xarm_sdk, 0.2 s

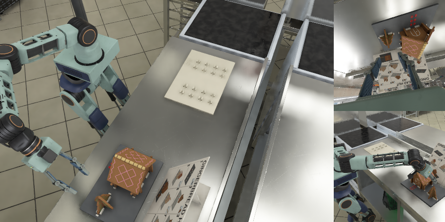R 388 -578 221, 59 0 -81, 0 100 0, 60. Base. Camera 804 -742 1092, -24 52 -82, 91 42 0
arm.set_servo_cartesian([388.5, -578.0, 220.5, -179.8, 36.2, -180.0])
arm.set_gripper_position(372)
base.move(0.0, 0.0, 0.0)

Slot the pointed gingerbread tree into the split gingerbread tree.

arm.set_servo_cartesian([385.0, -578.4, 229.5, -180.0, 36.1, -180.0])
base.move(-0.2, -0.2, 0.0)
